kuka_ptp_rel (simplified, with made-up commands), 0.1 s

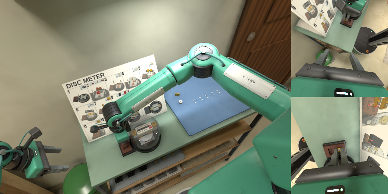R joints 97 -11 -108 79 -79 72 2, 497 202 37, 0 0 -100, 100 -9 0, 9. L joints 116 86 -113 108 -61 78 -64, 482 434 157, 6 -50 -86, -99 -13 0, 71. Torso joints 594. Base. Camera 109 242 763, 59 -26 -76, -48 -87 -7

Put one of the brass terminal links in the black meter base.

R: PTP_REL {A1 -0.04, A2 0.00, A3 -0.01, A4 -0.05, A5 0.00, A6 -0.01, A7 -0.04}
R: GRIP(23.8)
L: GRIP(70.8)
